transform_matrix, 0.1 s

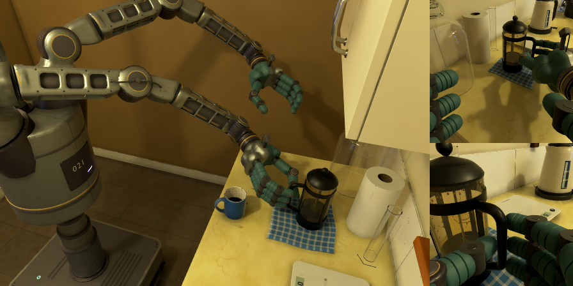R 935 116 111, 71 -67 -23, -69 -73 -2, 11, tips 0 -20 233, 37 16 235, 0 19 235, -37 18 235. L 835 491 244, 54 -75 -38, -81 -58 0, 121, tips 0 76 232, 37 -73 235, 0 -73 235, -37 -73 235. Camera 915 -652 855, -25 77 -59, 95 31 1
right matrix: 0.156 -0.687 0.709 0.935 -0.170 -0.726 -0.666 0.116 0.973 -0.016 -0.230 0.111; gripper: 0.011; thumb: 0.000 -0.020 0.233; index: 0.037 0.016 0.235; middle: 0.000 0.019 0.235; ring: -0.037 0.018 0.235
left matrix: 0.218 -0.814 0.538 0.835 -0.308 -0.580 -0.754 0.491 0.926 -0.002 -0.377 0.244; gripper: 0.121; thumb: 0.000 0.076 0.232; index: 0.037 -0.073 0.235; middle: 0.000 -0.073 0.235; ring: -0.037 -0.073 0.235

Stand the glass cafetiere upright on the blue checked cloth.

right matrix: 0.163 -0.688 0.707 0.936 -0.169 -0.726 -0.667 0.116 0.972 -0.011 -0.234 0.111; thumb: 0.000 -0.021 0.233; index: 0.037 0.016 0.234; middle: 0.000 0.020 0.235; ring: -0.037 0.019 0.235
left gripper: 0.122; index: 0.037 -0.074 0.235; middle: 0.000 -0.074 0.235; ring: -0.037 -0.074 0.235
